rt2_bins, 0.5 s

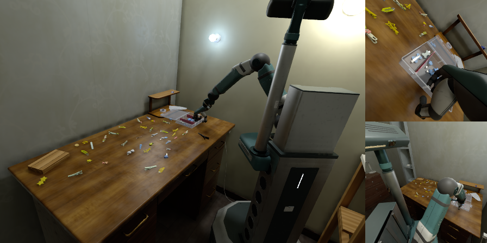R 461 358 765, -3 -23 -97, 59 78 -20, 16, tips 17 26 107, 17 69 108, 6 44 74. Base. Camera -823 637 1342, 91 -10 -41, -8 -99 8

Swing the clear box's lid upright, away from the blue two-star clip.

0 127 126 131 127 129 130 214 128 128 128 128 127 128 128 128 128 128 128 128
